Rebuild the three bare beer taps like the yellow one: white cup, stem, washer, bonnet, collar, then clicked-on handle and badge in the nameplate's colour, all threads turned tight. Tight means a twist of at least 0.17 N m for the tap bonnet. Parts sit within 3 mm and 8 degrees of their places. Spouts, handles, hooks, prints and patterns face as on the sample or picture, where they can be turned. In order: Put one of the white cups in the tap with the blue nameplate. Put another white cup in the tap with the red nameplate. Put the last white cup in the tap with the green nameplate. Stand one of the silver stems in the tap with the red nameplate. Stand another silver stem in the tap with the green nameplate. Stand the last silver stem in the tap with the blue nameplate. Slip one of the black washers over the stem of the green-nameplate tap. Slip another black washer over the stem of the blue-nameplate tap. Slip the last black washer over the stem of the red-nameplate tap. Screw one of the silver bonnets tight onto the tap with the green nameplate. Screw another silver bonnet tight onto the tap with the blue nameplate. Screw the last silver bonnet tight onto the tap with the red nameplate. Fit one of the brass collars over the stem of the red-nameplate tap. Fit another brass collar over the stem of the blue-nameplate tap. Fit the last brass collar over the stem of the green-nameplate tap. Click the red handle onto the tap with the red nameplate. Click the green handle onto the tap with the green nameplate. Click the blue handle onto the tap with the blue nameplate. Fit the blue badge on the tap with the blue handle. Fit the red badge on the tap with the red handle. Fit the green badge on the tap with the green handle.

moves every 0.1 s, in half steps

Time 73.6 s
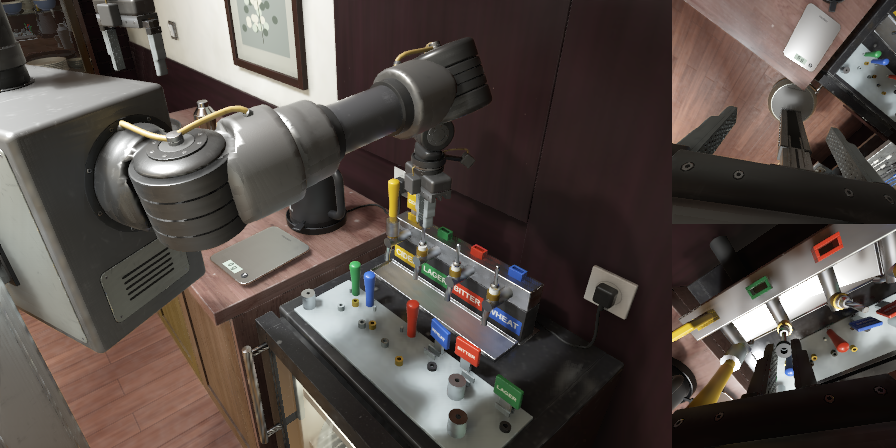C532 R543640472500600500537500407018e536547415 L404555483500600500586500449110e342466455

R498510499
R498510499
R500510500
R500512500
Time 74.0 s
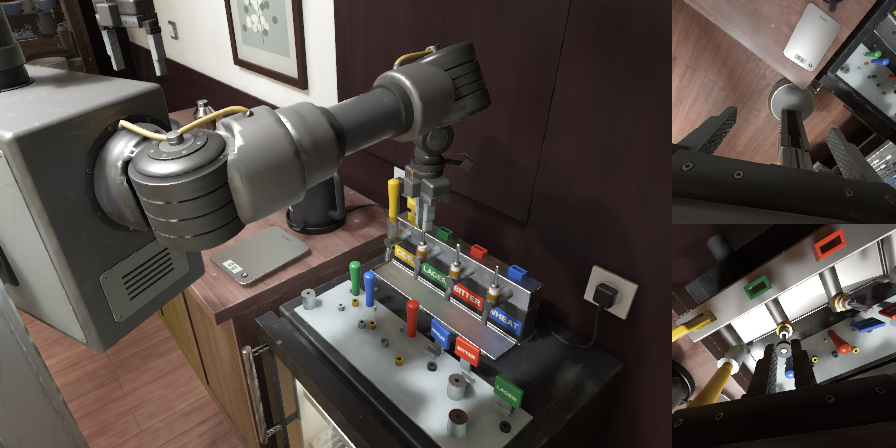C532 R543643472500600500537500407018e536549415 L404555483500600500586500449110e342466455

R500512500
R500510500
R500510500
R500510500
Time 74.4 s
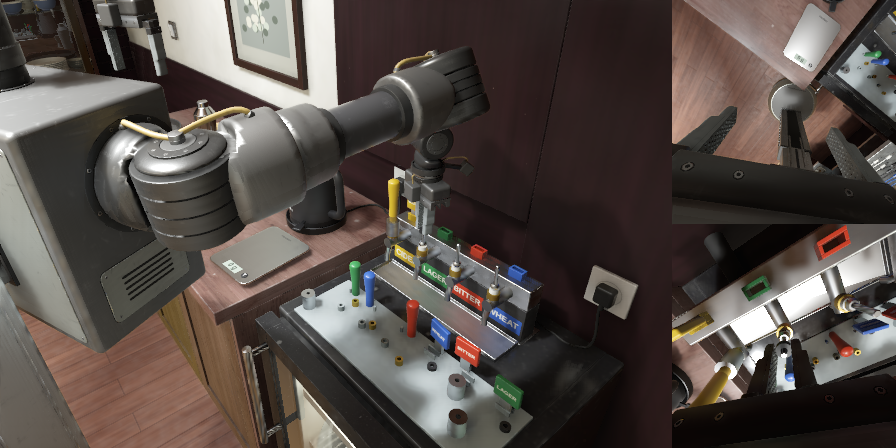C532 R543645472500600500537500407018e536550415 L404555483500600500586500449110e342466455

R500512500
R500512500
R500512500
R500510500
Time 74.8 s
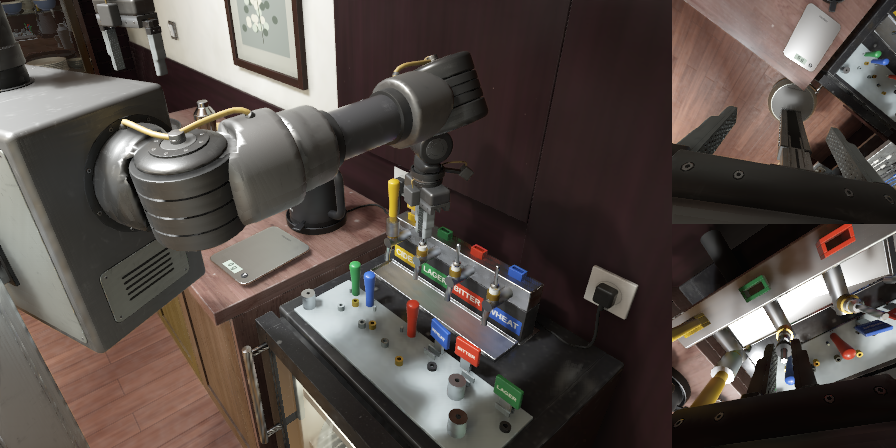C532 R543648472500600500537500407018e536552416 L404555483500600500586500449110e342466455

R500510500
R498510499
R498510499
R500510500
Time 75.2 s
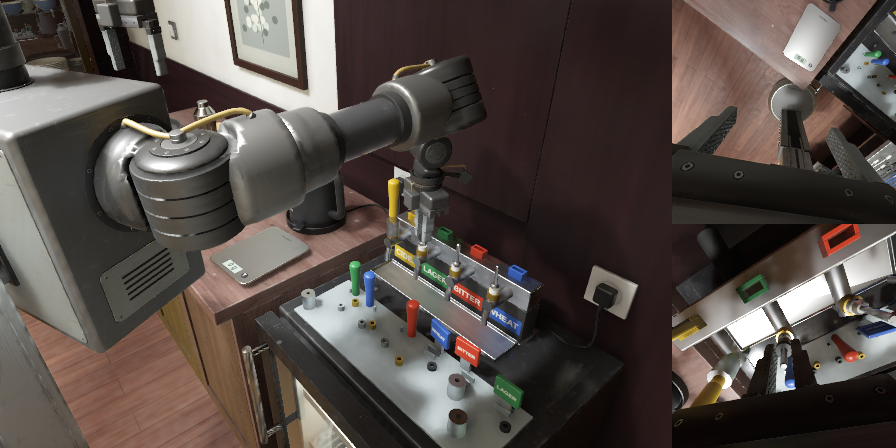C532 R543650472500600500537500407018e536554416 L404555483500600500586500449110e342466455

R500512500
R500512500
hold
hold
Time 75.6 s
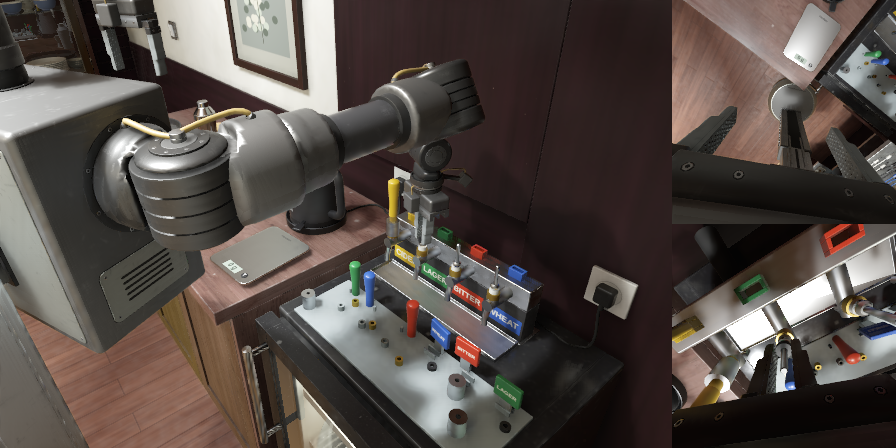C532 R543651472500600500537500407018e536555417 L404555483500600500586500449110e342466455

hold
hold
R502502501
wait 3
R500500500
hold
hold
